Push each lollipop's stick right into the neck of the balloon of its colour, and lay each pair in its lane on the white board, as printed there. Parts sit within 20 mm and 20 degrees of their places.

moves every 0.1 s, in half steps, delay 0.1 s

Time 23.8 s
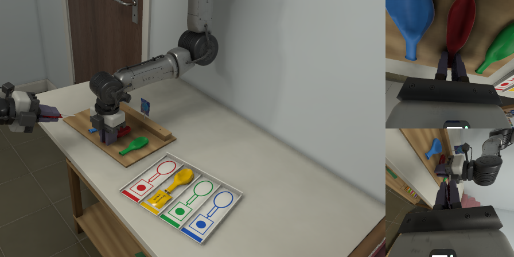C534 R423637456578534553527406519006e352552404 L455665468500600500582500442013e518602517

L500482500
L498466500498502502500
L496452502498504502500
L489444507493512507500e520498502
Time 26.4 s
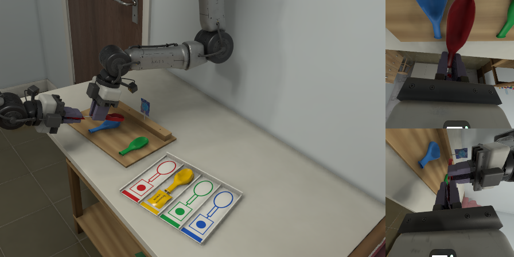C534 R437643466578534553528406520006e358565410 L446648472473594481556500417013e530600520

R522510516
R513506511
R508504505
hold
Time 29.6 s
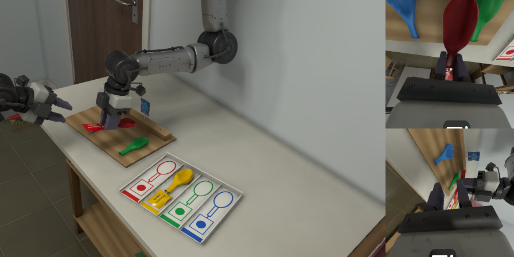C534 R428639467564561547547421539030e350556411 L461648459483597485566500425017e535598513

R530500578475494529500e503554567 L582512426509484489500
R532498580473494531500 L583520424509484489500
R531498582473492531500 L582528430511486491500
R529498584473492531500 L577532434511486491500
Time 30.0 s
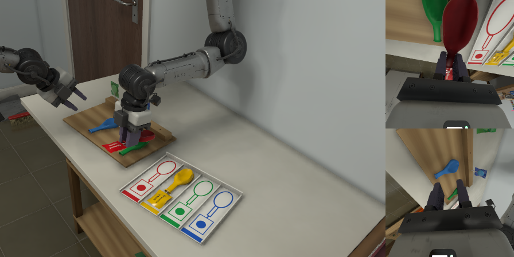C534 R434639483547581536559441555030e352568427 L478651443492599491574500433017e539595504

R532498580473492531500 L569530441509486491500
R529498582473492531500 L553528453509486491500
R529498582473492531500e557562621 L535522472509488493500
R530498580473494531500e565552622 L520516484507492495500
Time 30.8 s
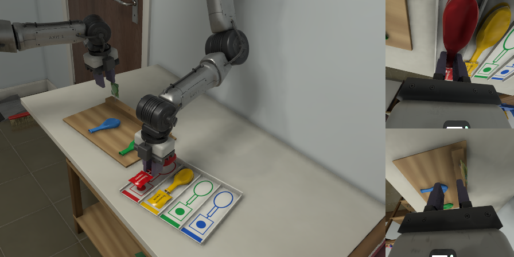C534 R447638515505600505567493574030e376589473 L492659431500600500582500443017e538593496

R520500524
R511500513
R503500506500500500500
hold
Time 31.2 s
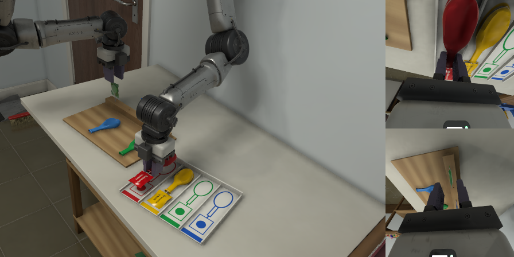C534 R451638520500600500566500575030e381590478 L492659431500600500582500442017e538593496

hold
hold
R498506500 L500504500
R500516500 L500510500
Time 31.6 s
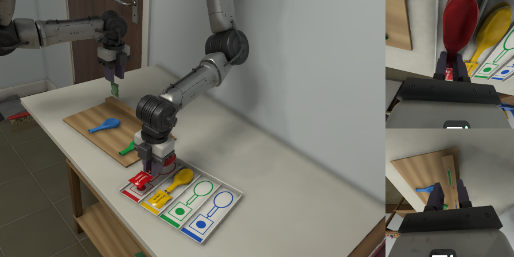C534 R451639520500600500566500575030e381590478 L492659431500600500582500442017e538593496

R500534500 L500522500
R500550500 L500532500
R500556500 L500530500
R500552500500500500470 L500522500500500500513
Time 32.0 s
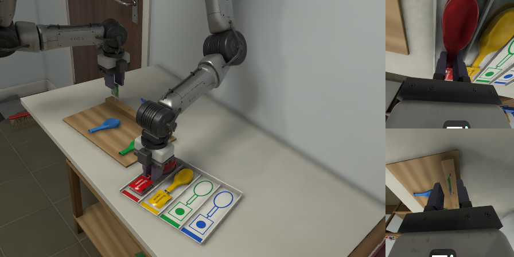C534 R451648520500600500566500575030e382591477 L492664431500600500582500442017e536594495

R502534500 L500510500
R500516500
R500504500
L500498500
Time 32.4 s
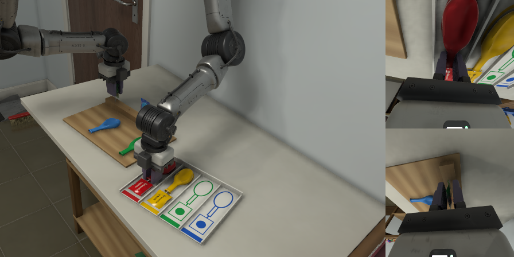C534 R451652520500600500566500575007e383592477 L492666431500600500582500442025e535594495

L500486500
L500468500
R500498500 L500440500
R500490500 L495424506
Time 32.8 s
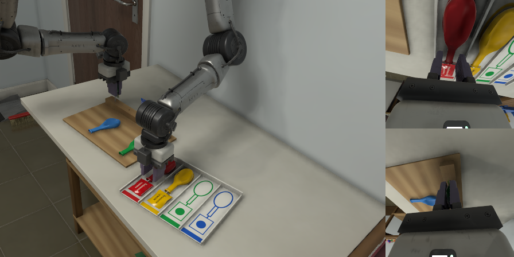C534 R451652520500600500566500575006e383592477 L492659431500600500582500443030e538593496

R500470500e496498498 L486428519500502500500e523494507
R500452500 L470448535500504500506
R500442500 L452474555500506500500
R498442498500500498500 L436496570500506500500
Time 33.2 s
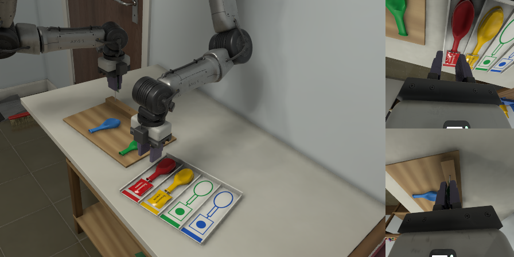C534 R451644520500600500566500575006e382591477 L487648437500600499580500441033e540593499

R495460489505502494500 L427510577502506500500
R490482477511504487500 L430518571502506500500
R485498456518504480500 L440522556500506500500
R477502437523506474500e438484401 L453524541
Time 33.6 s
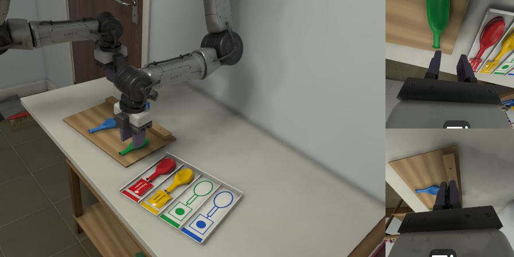C534 R450638515508599508567489573006e375589471 L473651452500600500578500437036e534597506

R472502423525508471500e431474378 L471520523500504500500
R469502412527508469500 L489516509
R467500410527506469500
R467500410527506471500
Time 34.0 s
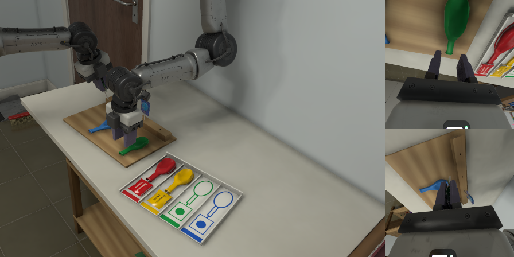C534 R443639498530592525565462565006e361581445 L469654455500600500577500436036e531598508

R467500412527508471500 L500500500
R467500410525508469500
R465500410525508469500
R465498410527506469500
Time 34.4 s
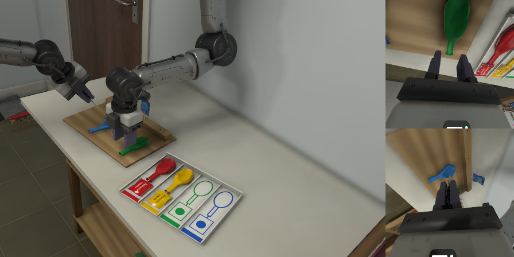C534 R436639480549578538557438553006e352566422 L469654455500600500577500436036e531598508

R467496410527506469500
R467496410527508469500
R471496416527508469500
R475496429527508469500e518470448
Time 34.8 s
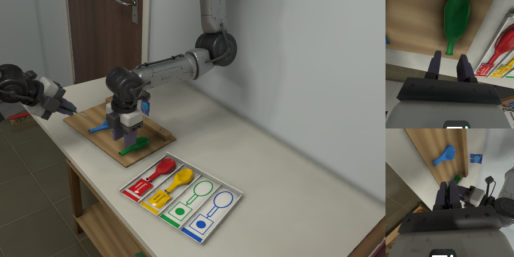C534 R429638462566557548544418536006e353553404 L469654455500600500577500436036e531598508

R483494448525508471500e513488473
R487494468525506474500e507502493
R494496485518504482500e506508499
R499496494509502489500
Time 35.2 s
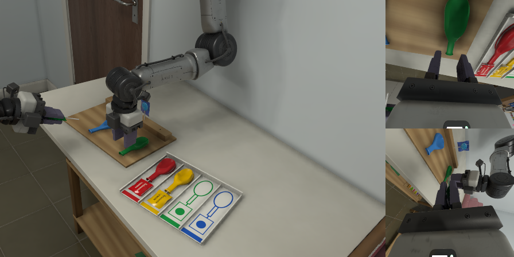C534 R426637454577536553530407520006e355552401 L469654455500600500577500436036e531598508

hold
hold
hold
L500506500500498500500
L500512500
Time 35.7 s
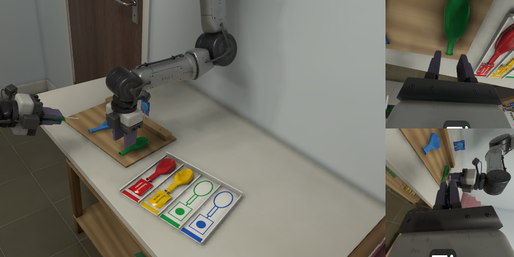C534 R426637453578534553528406519006e355553401 L469654455500600500577500436036e531598508

L502528500500496500500
L502540498500496500500
L502544500
L500536500500498500464
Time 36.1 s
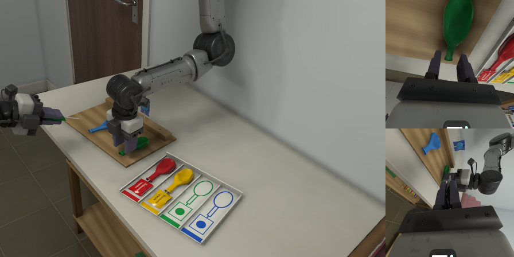C534 R426637454578534553528406519006e355553401 L470662455500600500578500438036e529599508

L500524500
hold
L500502500
hold
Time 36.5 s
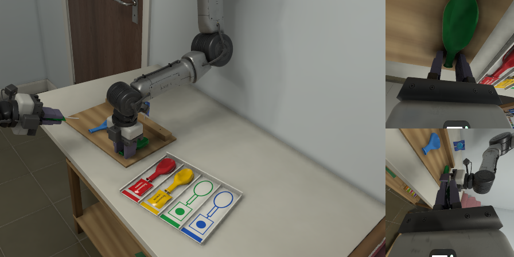C534 R426637454578534553528406519006e355553401 L470665455500600500579500438021e528599508

hold
hold
hold
L500498500
L500492500
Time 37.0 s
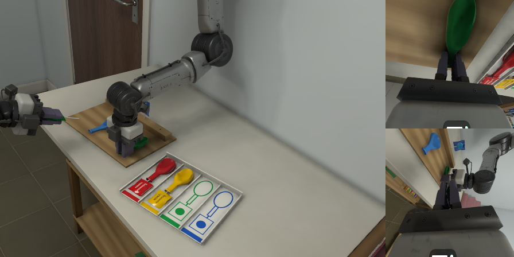C534 R426637454578534553528406519006e355553401 L470665455500600500579500438013e528599508

L500482500
L496466504500502502500e514496498
L487452509498504504500
L472444521493510507500
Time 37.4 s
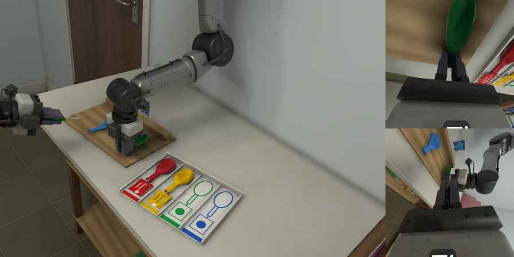C534 R426637454578534553528406519006e355553401 L469660456499600500578500438013e530599508

L454444533487516513500
R500500502 L437452544484522518500
R504502502 L428466549482524520500
R511506507 L435482543482524520500
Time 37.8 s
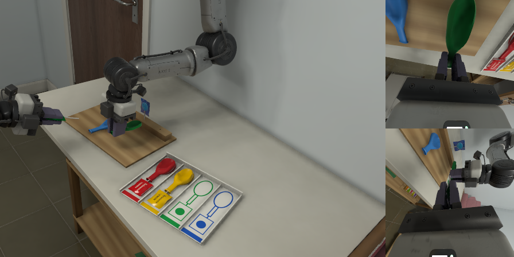C534 R426637454578534553528406519006e355553401 L459649463489599491570501429013e531600514

R522510516 L448492535482524520500
R534514524 L468498521484520516500
R538514524 L485498512489514513500
R528512519 L494500503493508507500
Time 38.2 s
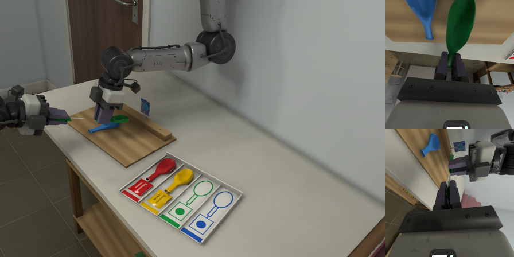C534 R431639457578534553528406519006e358558403 L449648469475595482558500419013e533600518

R517508512 L498500500
R508504505
hold
hold
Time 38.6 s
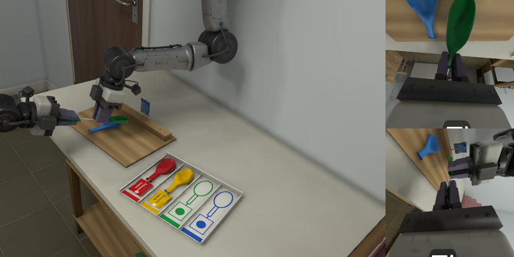C534 R435640459578534553528406519006e359560404 L449647469472594481556500417013e533600518

hold
R498500502
R500500504
R505502509500498500500
R513506511
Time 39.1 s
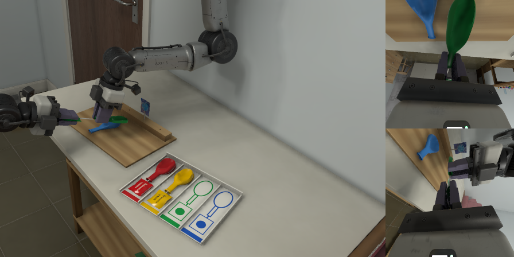C534 R435640460578534553528406519006e359561404 L449647469472594481556500417013e533600518

R519508514
R522510516
R524510517 L500500500
R524510517
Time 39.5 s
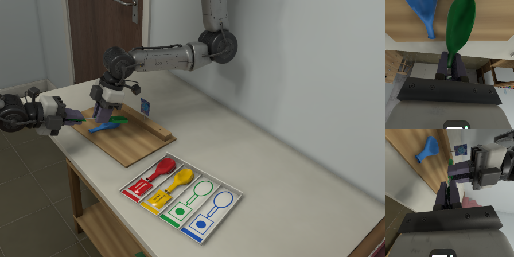C534 R439642463577534554528406519006e361565406 L449647469472594481556500417013e533600518

R522510516
R521510514
R515508512
R509504507
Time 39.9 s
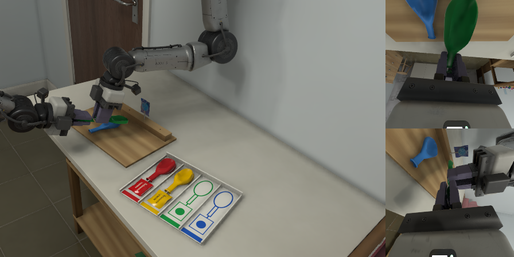C534 R443644466577534554528406519006e363568407 L449648469472594481556500417015e533600518

hold
R502500502
R500500500
R496498498
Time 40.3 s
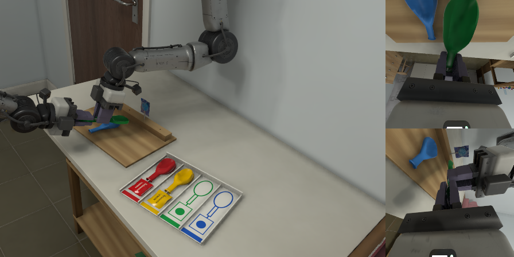C534 R443644466578534554527406519006e363569407 L449648470472594481556500417017e533600518

hold
hold
hold
R500500500500500500513
hold
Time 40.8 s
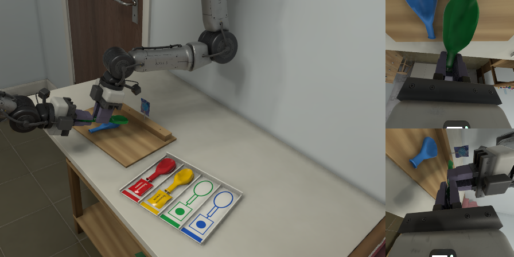C534 R443644466577534554528406519006e363568407 L449647469472594481556500417017e533600518

hold
hold
hold
R494498497
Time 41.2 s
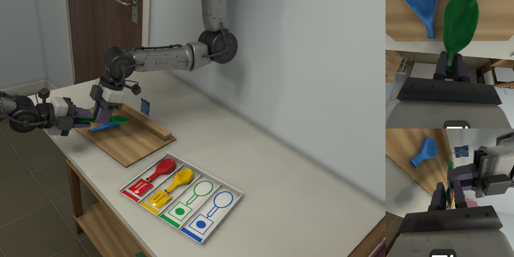C534 R443644466577534554528406519019e363568407 L449647469472594481556500417017e533600518

R485494490
R466486476
R451478467500500500511
R449478464498500504500 L505500494500498498500e505498492
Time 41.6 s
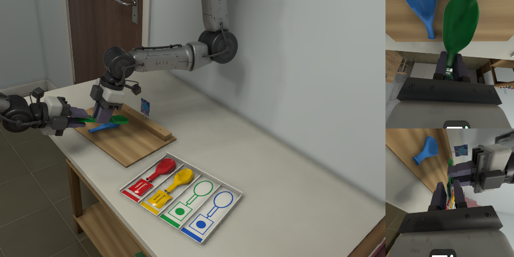C534 R437641461577534554528406519019e360563405 L449647469472594481556500417017e533600518

R459482471495498508500 L513500489502496496500
R482492482486496515500 L531500477505492494500
R501498494480494522500 L546500463505490494500
R519502506475494527500 L566500449507490493500
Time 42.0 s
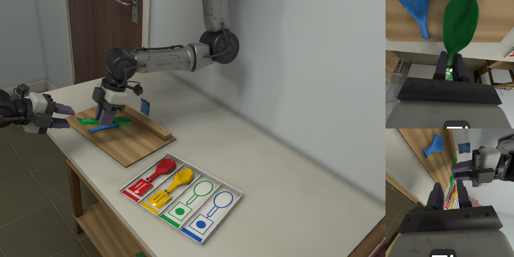C534 R432639458572546552536411528030e357555401 L454647465476595482560500420017e535599515

R534502518473492529500 L579502438507490491500
R549500529473492529500 L586502431507488491500
R558500540473492529500 L586502431507488493500
R563500549473494531500 L586502431507490493500e538478460
